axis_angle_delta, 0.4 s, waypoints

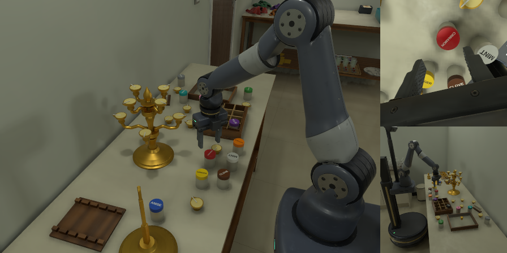R 429 -201 125, -1 -1 -100, -72 -69 1, 58. Base. Camera 263 566 729, 24 -79 -57, -96 -29 0

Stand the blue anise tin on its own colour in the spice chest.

position: 4.9 14.1 0.0; rotation: 0.08 0.03 1.00 6.7
base: 0.0 0.0 0.0
